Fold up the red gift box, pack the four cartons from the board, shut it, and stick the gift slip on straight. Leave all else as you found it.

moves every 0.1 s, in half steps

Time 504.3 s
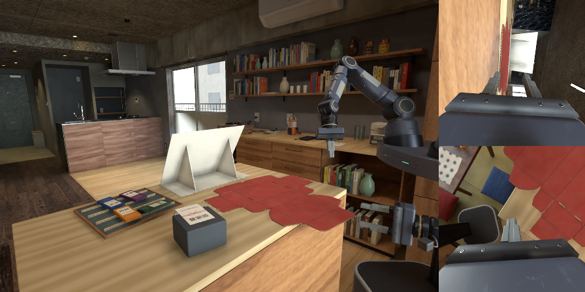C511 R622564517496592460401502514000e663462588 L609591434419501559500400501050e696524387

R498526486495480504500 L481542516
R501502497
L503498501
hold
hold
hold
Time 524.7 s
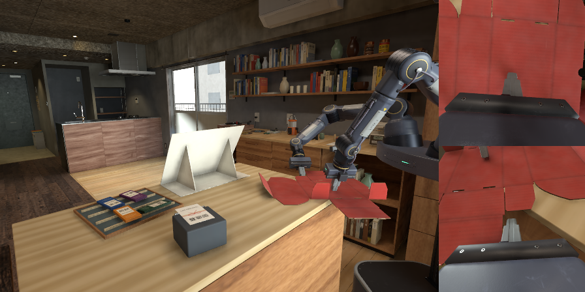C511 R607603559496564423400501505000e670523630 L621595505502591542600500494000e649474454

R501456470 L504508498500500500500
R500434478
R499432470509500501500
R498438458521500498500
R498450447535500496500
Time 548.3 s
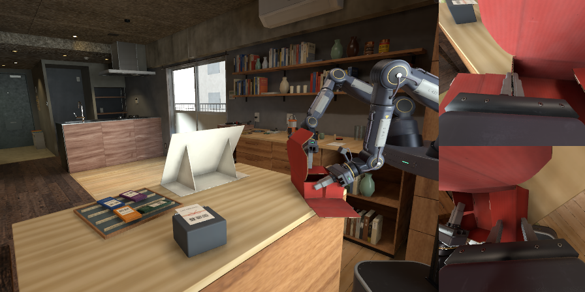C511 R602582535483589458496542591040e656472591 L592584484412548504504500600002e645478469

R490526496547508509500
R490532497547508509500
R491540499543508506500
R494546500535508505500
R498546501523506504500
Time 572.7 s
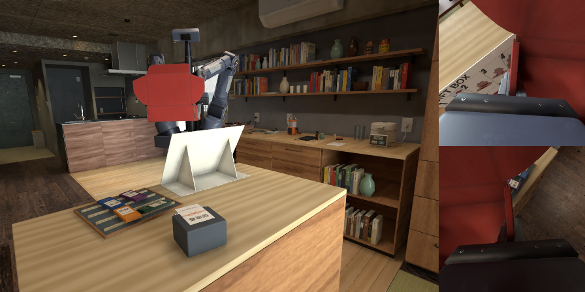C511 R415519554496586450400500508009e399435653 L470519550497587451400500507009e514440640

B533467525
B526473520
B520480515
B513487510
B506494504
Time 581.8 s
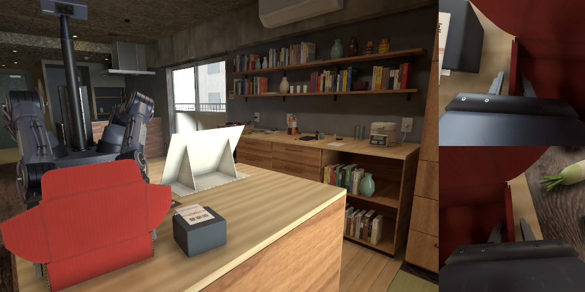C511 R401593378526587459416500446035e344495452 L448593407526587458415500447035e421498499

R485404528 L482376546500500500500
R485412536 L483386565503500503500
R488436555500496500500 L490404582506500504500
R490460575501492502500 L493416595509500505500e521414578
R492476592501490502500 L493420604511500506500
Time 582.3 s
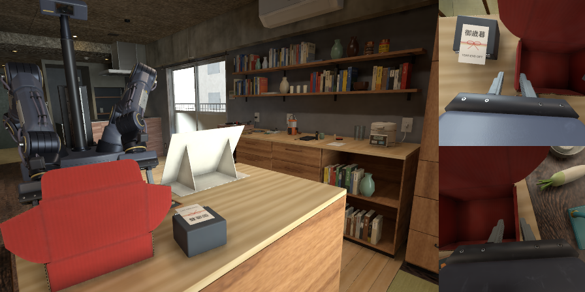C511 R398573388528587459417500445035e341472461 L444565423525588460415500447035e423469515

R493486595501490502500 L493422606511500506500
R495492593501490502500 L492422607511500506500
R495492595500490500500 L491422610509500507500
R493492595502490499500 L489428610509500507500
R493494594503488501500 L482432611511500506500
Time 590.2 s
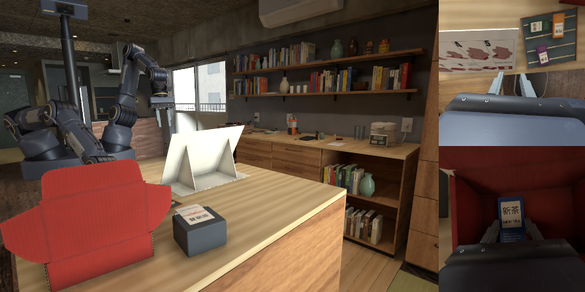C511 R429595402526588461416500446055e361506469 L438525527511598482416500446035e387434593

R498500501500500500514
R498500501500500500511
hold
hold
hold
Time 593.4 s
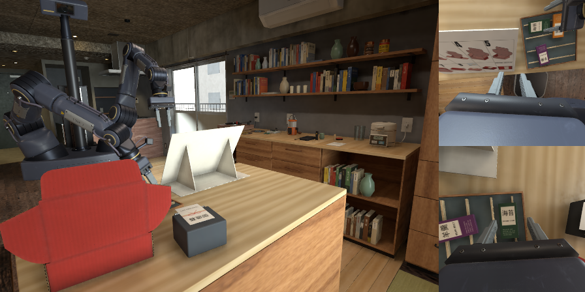C511 R437576466540590518571482433066e346484459 L438525527511598482416500446035e387434593

R495524504
R493556505499502498500
R495566504
R500554500
R503538497
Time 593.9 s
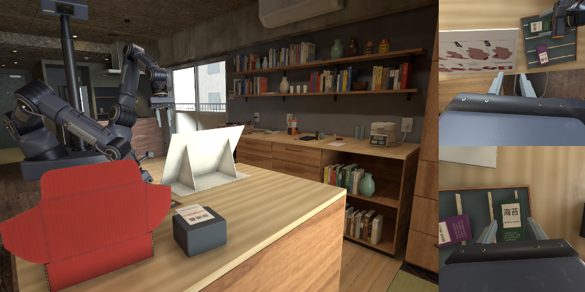C511 R437588466541590517571481432066e349491459 L438525527511598482416500446035e387434593

R502524495
R499514498
hold
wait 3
R498498501500500500483
R496498502
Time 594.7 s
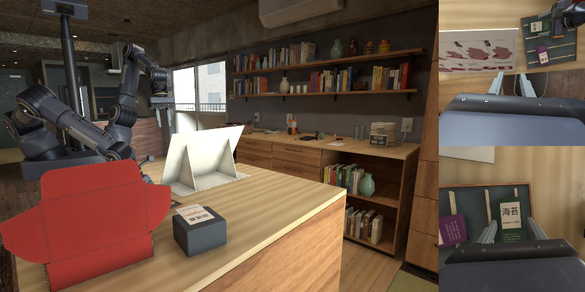C511 R438592466541590517571481432066e350494459 L438525527511598482416500446035e387434593

hold
hold
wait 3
R496500502
hold
hold
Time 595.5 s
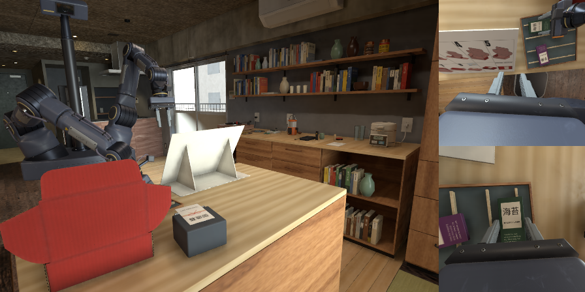C511 R438592466541590517571481432055e350494459 L438525527511598482416500446035e387434593

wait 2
R496496502
R495486504
R495468504
R498444501
R499436498
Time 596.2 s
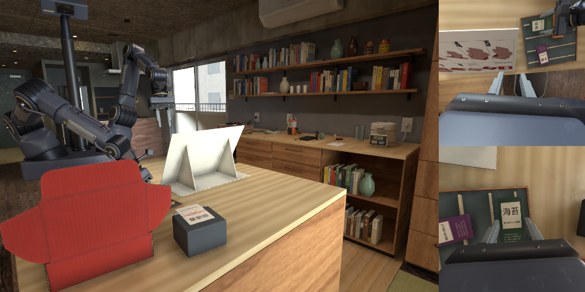C511 R437584466541590517571481432055e348489459 L438525527511598482416500446035e387434593

R500458500
R498486501
hold
hold
R492456481502514499500
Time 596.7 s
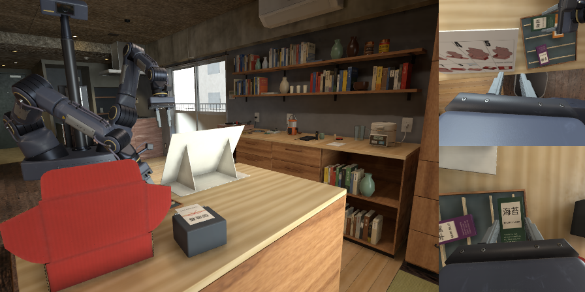C511 R437581466541590517570481431055e347486459 L438525527511598482416500446035e387434593

R486422460504530500500
R478434435504546500500
R470474421506558500500
R470494411508564499500
R467498408508566499500
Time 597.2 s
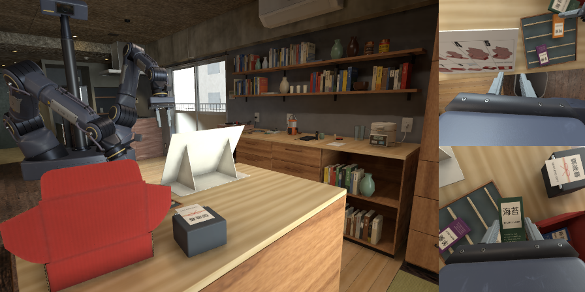C511 R431570446545589501529486405055e341474460 L438525527511598482416500446035e387434593

R466498406506568500500
R466498410506566500500
R466496410506566500500
R465498408508568499500
R465498408508566499500
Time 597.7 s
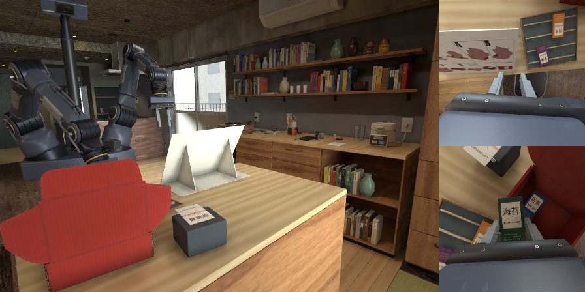C511 R423570421540590480468494406055e343472464 L438525527511598482416500446035e387434593

R464500411506564500500
R462498412506566500500
R463502414506566500500
R470520415506560500500
R477544421506552500500
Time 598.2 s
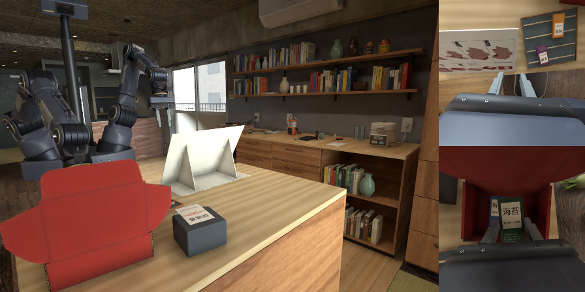C511 R414573397524591467421499439055e349480464 L438525527511598482416500446035e387434593

R488572449502530499500
R497590477
R500586496
R498570501
R498540501
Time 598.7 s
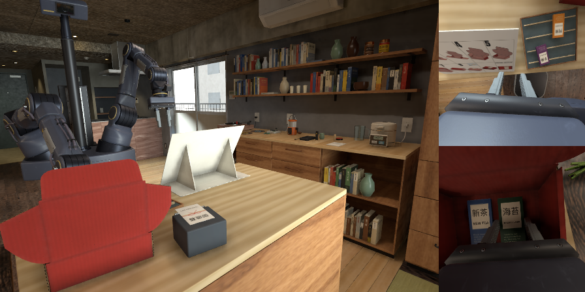C511 R414594392521592466416499446055e353499460 L438525527511598482416500446035e387434593

hold
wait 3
R498498501500500500515
R496498502500500500512
hold
R498498501
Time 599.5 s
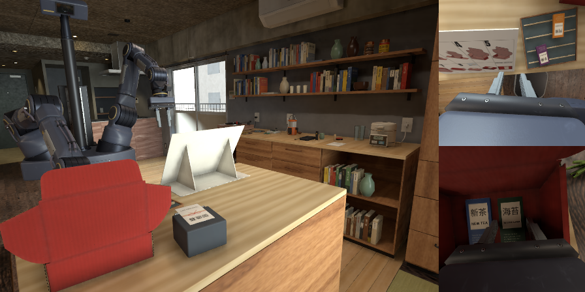C511 R414594392521591466416499446067e353500460 L438525527511598482416500446035e387434593

hold
hold
R496490502
R497446503
R497398508
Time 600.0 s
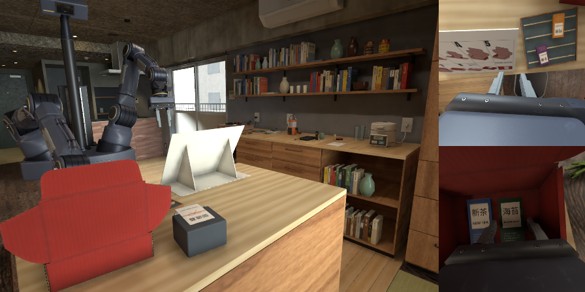C511 R414590392521591466416499446067e353497460 L438525527511598482416500446035e387434593

R495382530499498498500
R492404559499496498500
R499440593499492498500
R506478616497490499500
R510496625497488499500 L498498501
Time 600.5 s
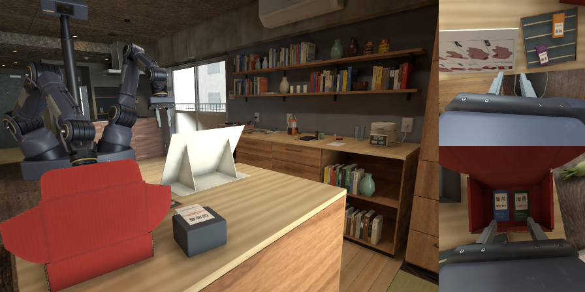C511 R414570411525591466419500441067e350472473 L438525527511598482416500446035e387434593

R511498629497486497500
R510498625497488497500
R510502625497488497500
R508522611497488499500
R506540588497490499500
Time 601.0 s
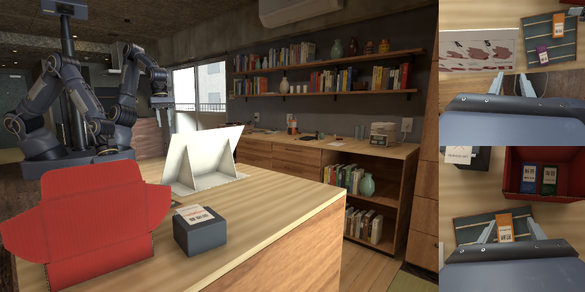C511 R417572444531589466426500432067e354463495 L438525527511598482416500446035e387434593

R502532549
R499512518
hold
hold
R499536503
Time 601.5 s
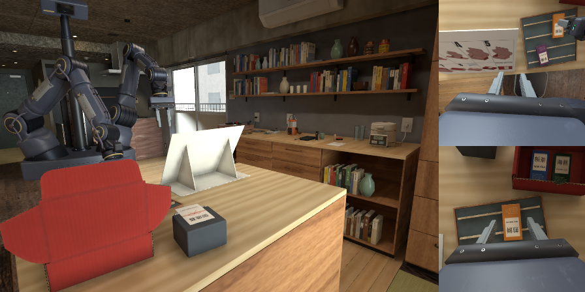C511 R417576450532588466428499431067e357465500 L438525527511598482416500446035e387434593

R498574505
R497578503
R496558502
R496532502
hold
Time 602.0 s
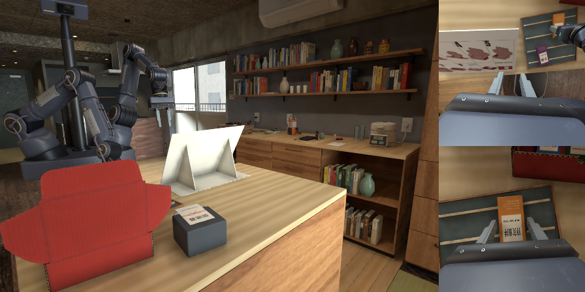C511 R417592451532588466428499431067e364476499 L438525527511598482416500446035e387434593

hold
R498498501
R498498501500500500483
hold
hold
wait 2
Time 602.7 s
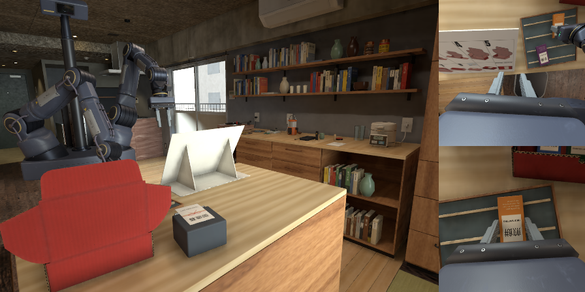C511 R417592451532588466428499431055e364476499 L438525527511598482416500446035e387434593

hold
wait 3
R498488501
R498472501
R498448501
R497436499
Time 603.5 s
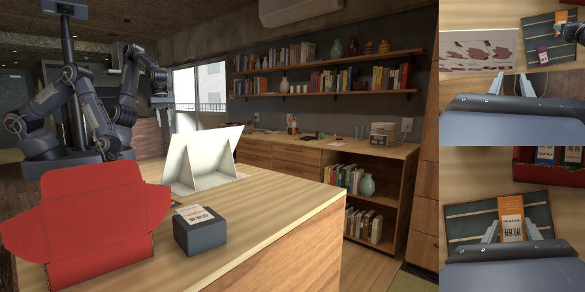C511 R418586451532588466428499431055e361472500 L438525527511598482416500446035e387434593

R498454501
hold
R498498501
hold
R498490496
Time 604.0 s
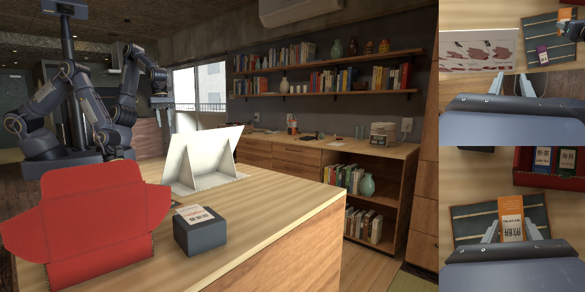C511 R417581451532588466428499431055e359468500 L438525527511598482416500446035e387434593

R503456475500504500500
R509426449500506500500
R516440412500510500500
R522474383500514500500
R528494366499516498500
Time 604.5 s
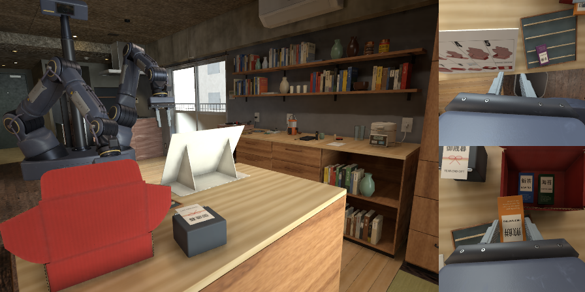C511 R422570430528589464422499437055e356467490 L438525527511598482416500446035e387434593

R528500368499516498500
R527512375499516498500
R525530386499514498500
R519564425
R511590468
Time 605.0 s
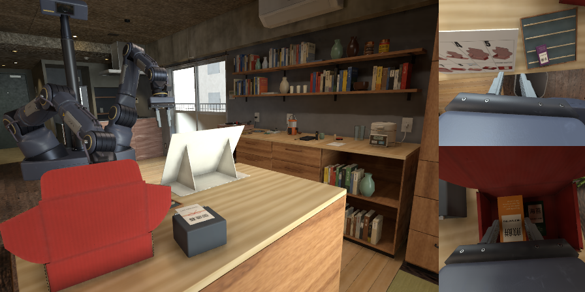C511 R429580403525589461416500446055e359492471 L438525527511598482416500446035e387434593

R504586494
R500570500
R499540503
hold
hold
hold
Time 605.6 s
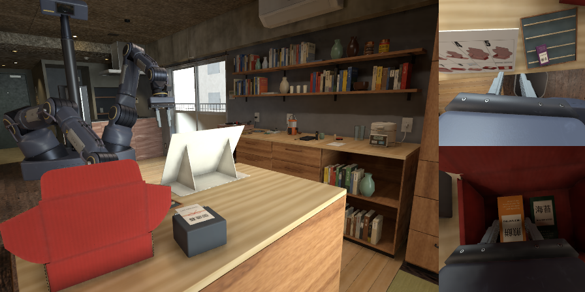C511 R429592402525588461416500446055e361504469 L438525527511598482416500446035e387434593

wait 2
R498498501500500500514
R498498501500500500511
hold
R496498500
hold
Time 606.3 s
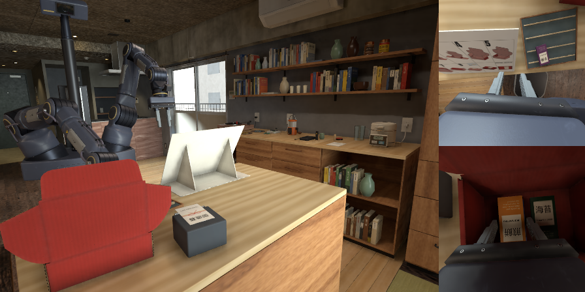C511 R430592402525588461416500446064e361504469 L438525527511598482416500446035e387434593

hold
hold
hold
R496470502
R497418503
R492388523500498500500
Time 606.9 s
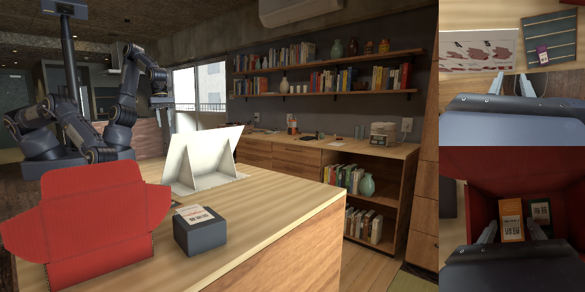C511 R429585402525588460416500446066e360498470 L438525527511598482416500446035e387434593

R479400556501496502500
R473434587501490502500
R470466613503486501500
R468492628503484503500
R469500631503482503500
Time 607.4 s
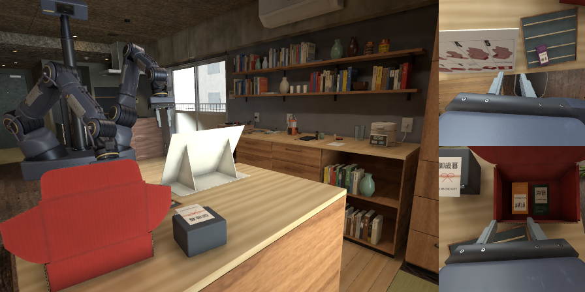C511 R423569426528589464421500438066e356471484 L438525527511598482416500446035e387434593

R468500629503482503500
R469500627503482503500
R470500629502482504500
R468500629502482504500
R469500627503484503500
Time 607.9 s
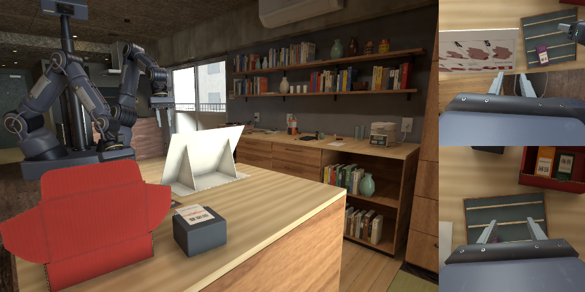C511 R415570460531590470433499426066e352458503 L438525527511598482416500446035e387434593

R468500628503484503500
R471512620503484501500
R475534603503486501500
R481540575503488501500
R490520534
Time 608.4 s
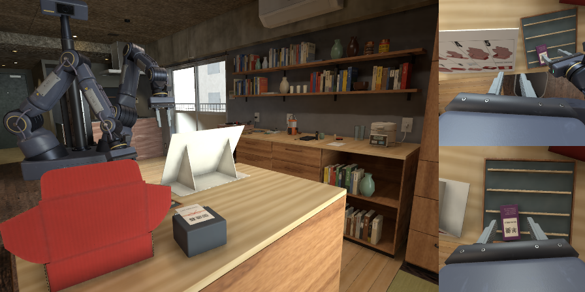C511 R409574488533591476443499418066e351456520 L438525527511598482416500446035e387434593

hold
hold
hold
hold
R500538500
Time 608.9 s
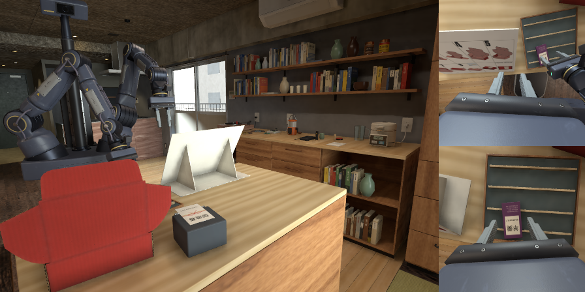C511 R408576490534591477444500417066e351456520 L438525527511598482416500446035e387434593

R501576502500502500500
R499582503
R501556502
R496530500
hold
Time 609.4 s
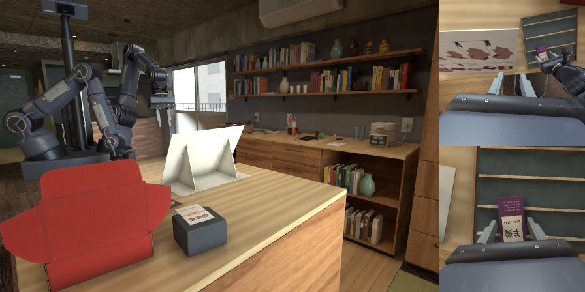C511 R409592490533591477443500418066e360468521 L438525527511598482416500446035e387434593

R498500501
hold
R498498501500500500484
hold
hold
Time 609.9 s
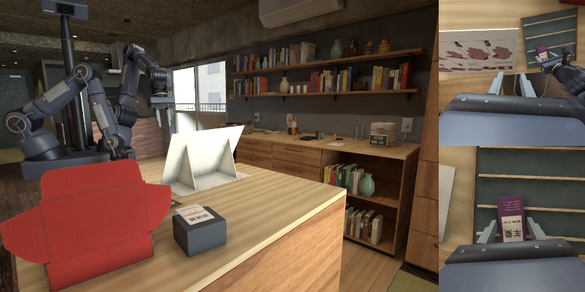C511 R409592490533591477443500418059e360468521 L438525527511598482416500446035e387434593

hold
hold
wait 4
R498488501
R498472501
R498450501
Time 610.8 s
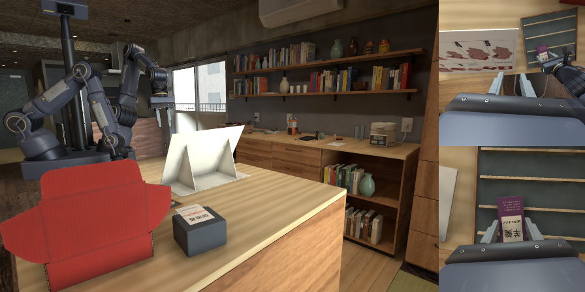C511 R409590490533591477443500418055e359466521 L438525527511598482416500446035e387434593

R498436501
R496452502
hold
hold
hold
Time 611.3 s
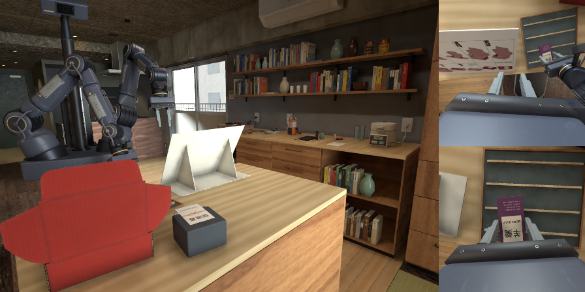C511 R409581490533591477443500418055e354460521 L438525527511598482416500446035e387434593

R499458472500504500500
R501422439500506500500
R501436402500512500500
R501474374500516500500
R503496363500516500500
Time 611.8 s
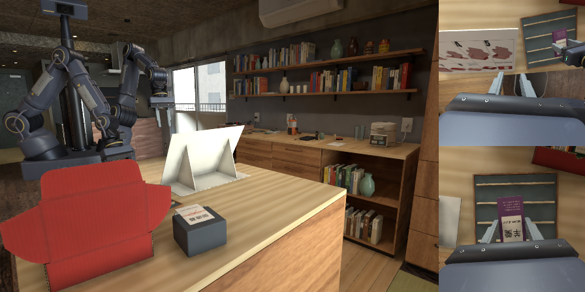C511 R409570475531592475438500421055e349454507 L437525527511598482416500446035e387434593

R503496358499516498500
R500498362499518498500
R500498362497518499500
R502498361498516501500
R502496361500516500500
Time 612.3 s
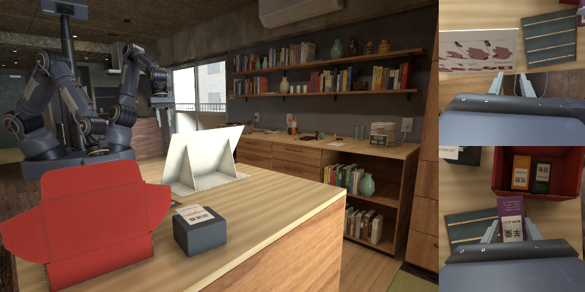C511 R411570433526592470426499433055e349462484 L438525527511598482416500446035e387434593

R502498361499518498500
R502500361499518498500
R503508365499516498500
R507522379499514498500
R507558415
